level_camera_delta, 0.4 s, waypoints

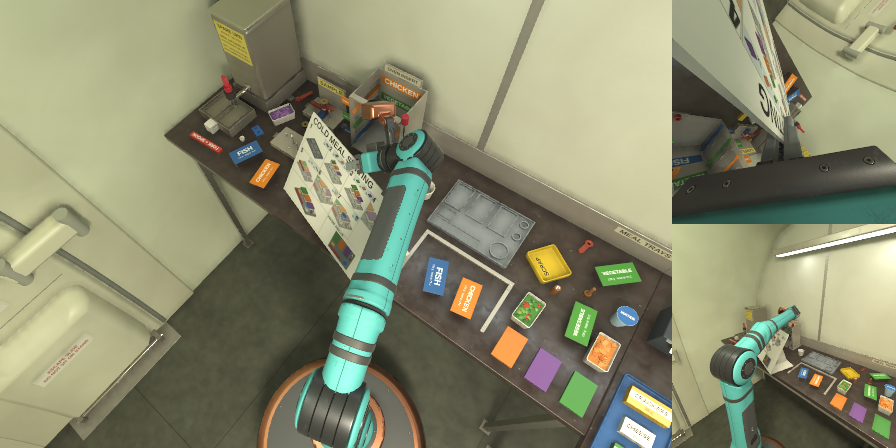R -14 880 640, -68 64 35, -72 -50 -48, 3. Base. Camera 2041, -6 88 47, 100 6 0

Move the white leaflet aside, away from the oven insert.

R519497447499555499497 B500500500
